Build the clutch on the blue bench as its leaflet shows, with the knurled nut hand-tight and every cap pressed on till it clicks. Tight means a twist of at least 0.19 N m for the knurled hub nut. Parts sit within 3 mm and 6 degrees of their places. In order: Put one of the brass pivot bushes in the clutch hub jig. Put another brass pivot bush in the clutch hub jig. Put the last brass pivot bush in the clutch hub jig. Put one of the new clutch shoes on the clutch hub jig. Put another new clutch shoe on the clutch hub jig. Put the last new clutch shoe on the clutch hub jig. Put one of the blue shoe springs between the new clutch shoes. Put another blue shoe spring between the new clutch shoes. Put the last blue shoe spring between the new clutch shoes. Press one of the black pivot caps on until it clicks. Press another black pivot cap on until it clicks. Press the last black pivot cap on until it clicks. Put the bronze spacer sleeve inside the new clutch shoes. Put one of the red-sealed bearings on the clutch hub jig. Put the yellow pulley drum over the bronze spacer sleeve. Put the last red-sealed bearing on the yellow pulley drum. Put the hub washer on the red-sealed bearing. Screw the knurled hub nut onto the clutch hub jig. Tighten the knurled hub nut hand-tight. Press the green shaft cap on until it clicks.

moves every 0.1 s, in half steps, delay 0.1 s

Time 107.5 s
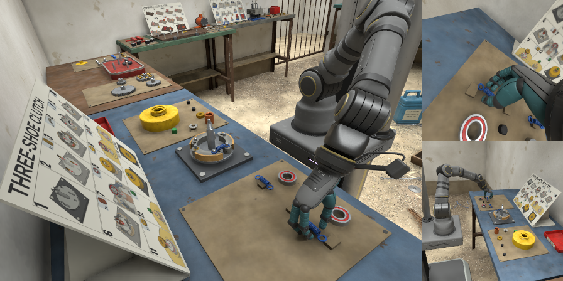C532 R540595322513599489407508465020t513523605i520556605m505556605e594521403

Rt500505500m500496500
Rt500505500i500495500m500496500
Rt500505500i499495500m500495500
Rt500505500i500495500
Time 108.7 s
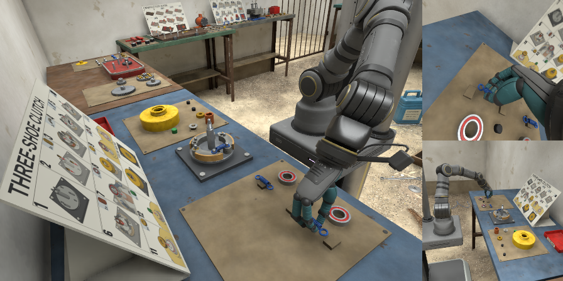C532 R540590322513599489407508465006t512530604i520549605m505550605e594520404

R499482501
hold
R497496500
hold
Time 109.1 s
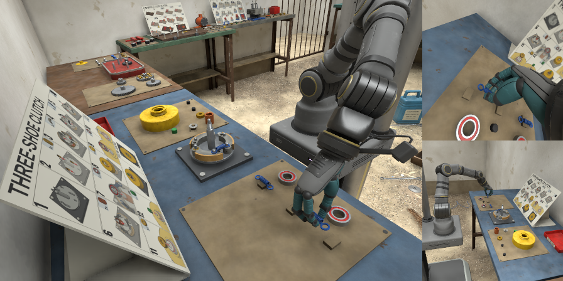C532 R540588322513599489407508465006t512530604i520549605m505549605e594519405

hold
hold
R486482514
R471466533500502500500
R450456558503506500500
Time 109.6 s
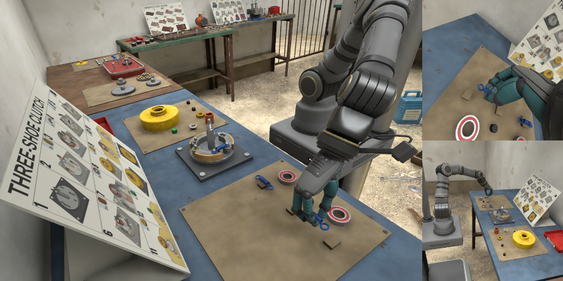C532 R539587322513599489407508465006t512530604i520549605m505549605e594519405

R435456574504508498500e470470546
R423460584506510500500e464470549
R419464588506510500500
R419466591507510498500
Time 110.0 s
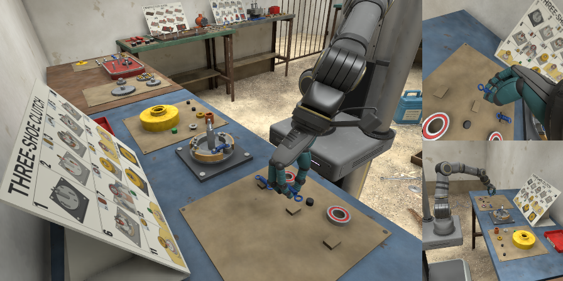C532 R529580334513599490405509469006t512530604i520549605m505549605e589514413

R419468591507510498500
R417466593507510498500
R417468593508510500500
R417468593508510500500
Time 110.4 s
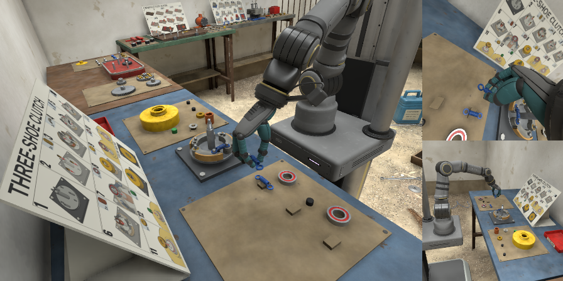C532 R515574350513599493404511475006t512530604i520549605m505549605e584510421

R419468591506510500500e474494525
R419468591506510500500e475496518
R417472593506510500500e478500506
R417486593507510498500e480504489
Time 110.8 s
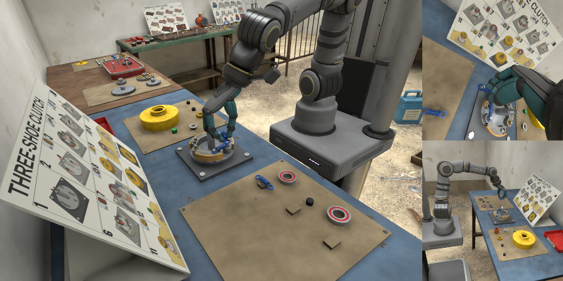C532 R500568366513599497402512482006t512530604i520549605m505549605e579509425

R420506590507510498500e478508479
R431540575506510500500
R448568555506508500500
R468578533504508498500
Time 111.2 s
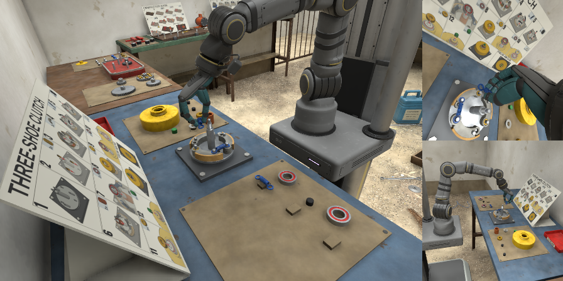C532 R486568382514599499402513488006t512530604i520549605m505549605e576510422

R483568517
R493546507
R499524501
hold
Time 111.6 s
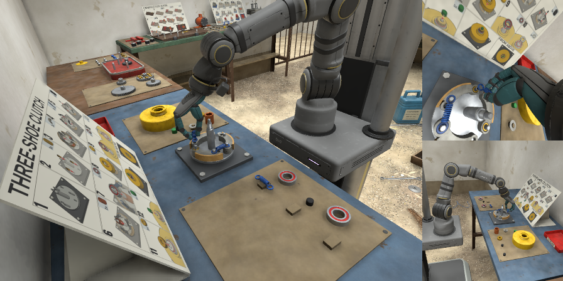C532 R482581386514599501401514492006t512530604i520549605m505549605e573513417

hold
hold
R500504503502506507500
R501508501502508513500
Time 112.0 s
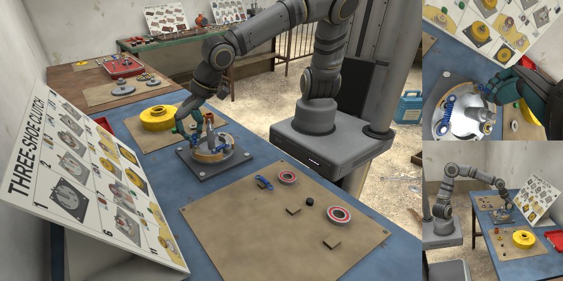C532 R482582386514599501401514492006t512530604i520549605m505549605e573513416

R501512501
R500512500500504506500
R499514501
R499514501
